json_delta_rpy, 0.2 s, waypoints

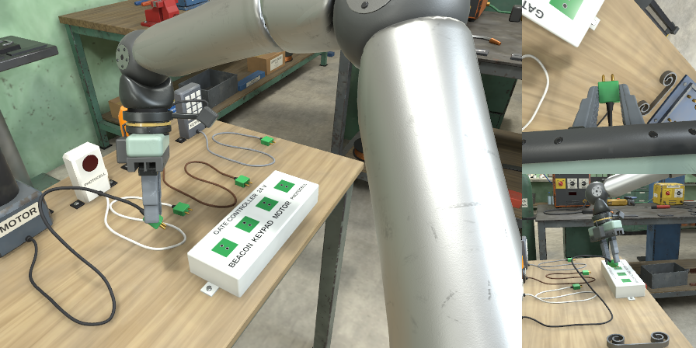R 510 -194 157, -17 33 -93, -62 70 36, 25. Base. Camera 121 102 535, 45 -69 -56, -85 -53 -2

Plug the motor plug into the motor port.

{"arm": {"position": {"x": 0.0, "y": -1.1, "z": -0.2}, "rotation": {"roll": 0.1, "pitch": 0.0, "yaw": 0.0}, "grip": 0.00}, "base": {"forward": 0.0, "left": -21.7, "turn_left": 0.0}}
